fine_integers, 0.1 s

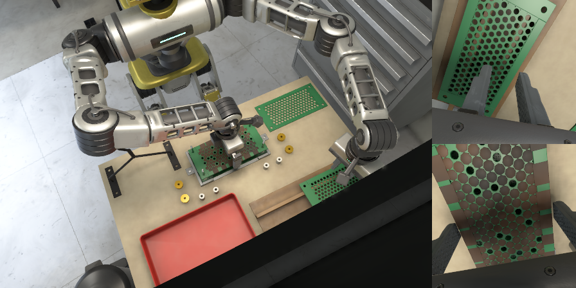R 370 31 42, 0 0 -100, 100 0 0, 110. L 588 265 95, 0 0 -100, -98 -22 0, 30. Base. Camera 705 -120 850, -41 14 -90, 43 90 -5
36998,3084,4168,-22161,-22220,30,10973,58827,26458,9457,24455,-19639,0,2973,0,0,0

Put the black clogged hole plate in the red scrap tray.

36991,3082,4186,-22155,-22212,25,10973,60616,27942,9757,22331,-22149,-5,2973,-14,-2,4
